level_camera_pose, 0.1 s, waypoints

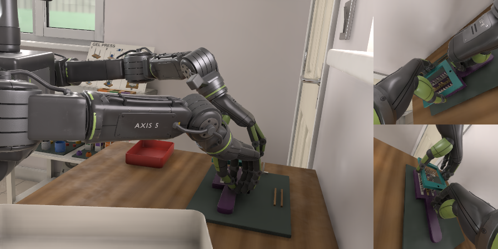R 118 303 717, 14 98 16, 68 -21 70, 0, tips 13 50 119, 21 52 126, 2 51 124, -12 54 122, -28 56 110. L 130 261 809, 1 100 0, -97 1 26, 83, tips 16 1 125, 21 -98 125, 4 -98 125, -12 -97 122, -28 -93 107. Base. Camera 1137, 2 24 97, 100 -7 0
R529576429514598516568479570000t500500500i500500500m500500500r500500500l500500500 L532565452501600500403501526083t500500500i500500500m500500500r500500500l500500500 B500500500

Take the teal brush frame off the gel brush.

R530569429514598515568479570008t500484504i502506502m501506502r500502500l500502500 L523562457501600500403501525069t502448492i500530500m501516500r501508501l500499500 B500500499
